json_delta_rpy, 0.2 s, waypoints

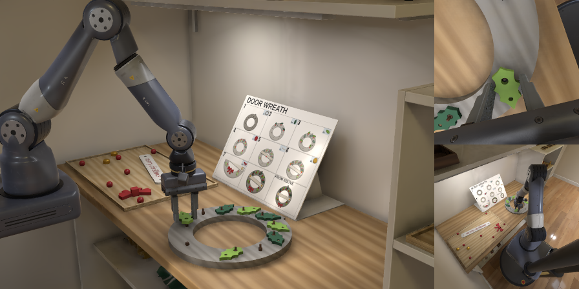R 384 -258 847, 0 0 -100, -98 22 0, 39. Base. Camera -245 -1414 1460, 51 80 -30, 84 -54 -3

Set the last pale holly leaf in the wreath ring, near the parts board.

{"arm": {"position": {"x": -0.5, "y": -0.4, "z": -4.5}, "grip": 0.27}}
